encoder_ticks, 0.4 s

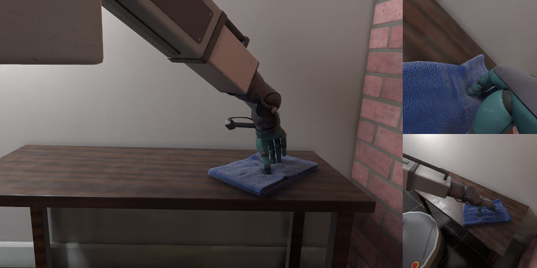R joints -4 60 117 28 -24 -58, 673 83 24, 14 -15 -98, 81 59 2, 74, tips 15 0 122, 21 83 123, 4 96 123, -12 96 120, -29 95 102. Torso joints 499. Camera -34 -447 310, 64 74 -23, 76 -65 3
2004,2730,117,2372,1772,1383,74,15,0,122,21,83,123,4,96,123,-12,96,120,-29,95,102,499

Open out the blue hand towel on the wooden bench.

1992,2724,112,2019,1821,1872,74,15,-1,122,20,81,123,4,97,123,-12,95,120,-28,95,102,499
